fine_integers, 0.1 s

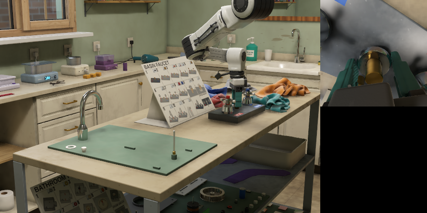R 430 -523 60, -3 -1 -100, -35 94 1, 53. Base. Camera 191 1589 529, 27 -94 -23, -96 -28 0
42979,-52256,5981,5495,-30605,9,5305,0,0,0

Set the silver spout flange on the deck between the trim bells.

42968,-52165,5138,5493,-30603,26,4871,0,1,-2
